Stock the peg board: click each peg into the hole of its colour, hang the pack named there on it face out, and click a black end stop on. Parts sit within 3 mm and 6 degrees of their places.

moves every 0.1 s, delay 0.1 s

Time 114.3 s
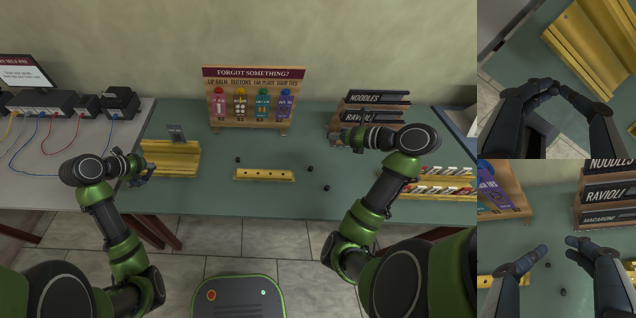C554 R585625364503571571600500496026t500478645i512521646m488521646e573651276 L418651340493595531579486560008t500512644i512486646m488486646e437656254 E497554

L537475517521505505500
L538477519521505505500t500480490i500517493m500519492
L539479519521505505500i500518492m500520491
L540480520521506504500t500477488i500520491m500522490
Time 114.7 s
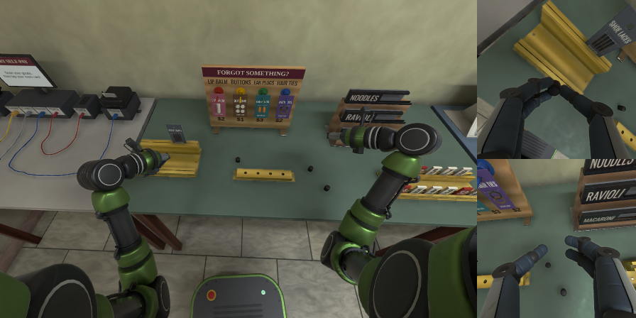C554 R585625364503571571600500496026t500478645i512521646m488521646e573651276 L431642347490584553583478551008t500512644i512486646m488486646e441657249 E497554

L539481521520506504500t500474485i500522489m500524488
L539482522520505504500t500473484i500523488m500525487
L538483523520505505500
L539485524521505505500
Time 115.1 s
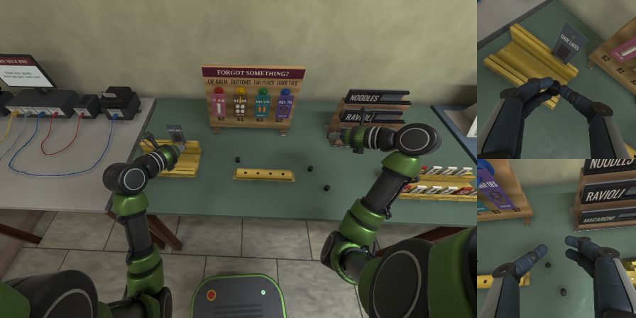C554 R588624364504571570600500495026t500478645i512521646m488521646e574649276 L447634358491569572588472538007t500511644i512487646m488487646e444656246 E497554

L538486525521506505500
L538487526521506504500
L537487527521505504500
L536488529521505504500
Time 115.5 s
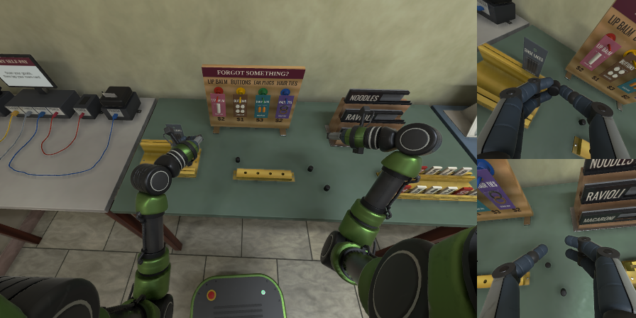C554 R588624364504571570600500495026t500478645i512521646m488521646e574649276 L460629367493548587592470525007t500511644i512487646m488487646e444657244 E497554

L534488531521505505500
L532489533520505505500
L529491534520505505500
L525492535519505504500
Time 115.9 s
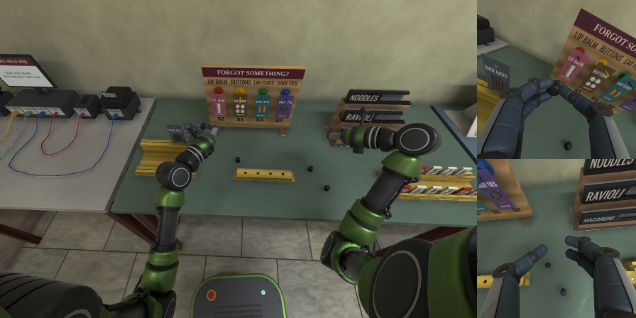C554 R588624364504571570600500495026t500478645i512521646m488521646e573649276 L473625379496526597595471512007t500511644i512487646m488487646e445656247 E497554

L521494534518505504500
L515494530515504503500t500476487i500522490m500524489
L510496524511503502500t500481491i500517492m500519491
L505497515507502501500t500482492i500517493m500519492
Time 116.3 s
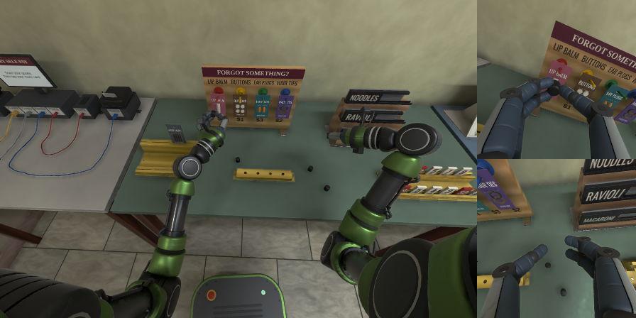C554 R588624364504571570600500495026t500478645i512521646m488521646e573649276 L480622390500506600596473501007t500511644i512487646m488487646e447656255 E497554

L502498508
Lt500481491
hold
hold
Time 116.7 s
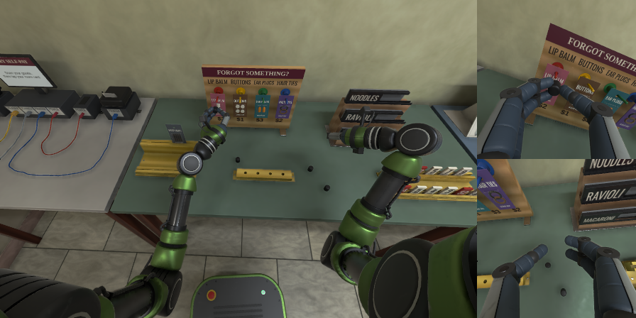C554 R588624364504571571600500495026t500478645i512521646m488521646e573649276 L481622394501501600596474499008t500512644i512487646m488487646e447655258 E497554

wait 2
L500499501
L500499503
L500499508500499501500
L500500512499498501500
L500500515499498500500
